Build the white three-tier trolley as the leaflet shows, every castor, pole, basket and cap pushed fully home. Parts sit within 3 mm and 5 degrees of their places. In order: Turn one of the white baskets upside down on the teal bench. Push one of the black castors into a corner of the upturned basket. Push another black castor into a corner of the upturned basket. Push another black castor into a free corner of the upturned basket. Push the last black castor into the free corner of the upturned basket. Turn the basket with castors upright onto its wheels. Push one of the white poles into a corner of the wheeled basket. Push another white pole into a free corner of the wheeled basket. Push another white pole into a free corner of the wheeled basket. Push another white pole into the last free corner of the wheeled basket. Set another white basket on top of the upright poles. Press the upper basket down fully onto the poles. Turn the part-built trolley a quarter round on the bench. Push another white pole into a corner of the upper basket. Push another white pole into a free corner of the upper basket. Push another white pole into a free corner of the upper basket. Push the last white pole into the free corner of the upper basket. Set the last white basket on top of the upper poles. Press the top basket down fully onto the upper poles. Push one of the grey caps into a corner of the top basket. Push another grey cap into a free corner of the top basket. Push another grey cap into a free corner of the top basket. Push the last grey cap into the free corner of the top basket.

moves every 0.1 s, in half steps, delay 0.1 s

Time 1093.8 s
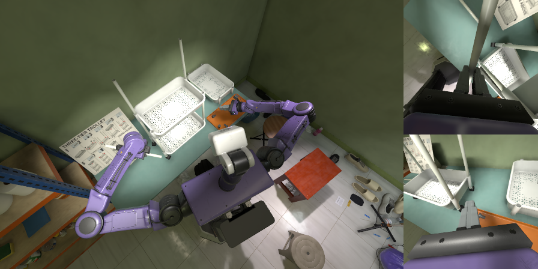C564 R525765433415545527530500595000e621689372 L418728336488598513516489598013e392685251

L591416535509546526500
L593418539510546527500
L593422541510546527500
L594424547513546526500e530432575
L595426550514544525500e535436576
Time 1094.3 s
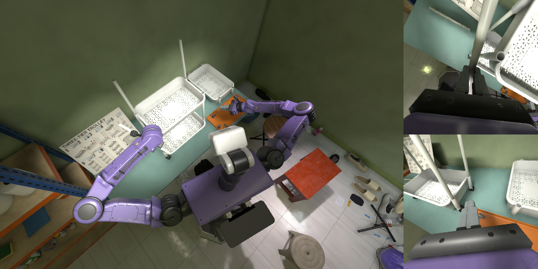C564 R525765433415545527530500595000e621690372 L435712343477594524546489588013e395672263

L594428554516544526500e537440575
L595430557517544524500e543444574
L597432561519544525500e544450573
L599434565522544525500
L599436568523544523500
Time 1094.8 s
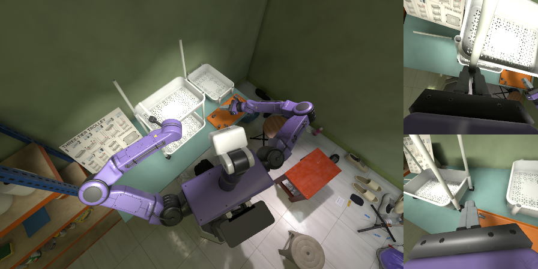C564 R525765433415545527530500595000e621689372 L452699353470586541571491570013e402660278

L600440570525544523500
L597442574527544521500e548480571
L600444578529542521500e547490572
L597446581529542521500e546498574
L599450585531542519500e546506574
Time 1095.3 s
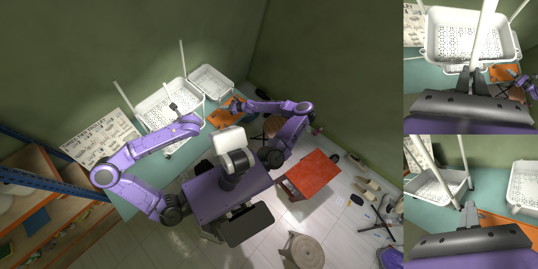C564 R525765433415545527530500595000e621689372 L471687367473574561588494547013e412654291

L600452588532542517500e544514573
L597458591536540515500e540522572
L596462592537540514500e538532571
L593466597538540512500e535540569
L591472601537540509500e532548566
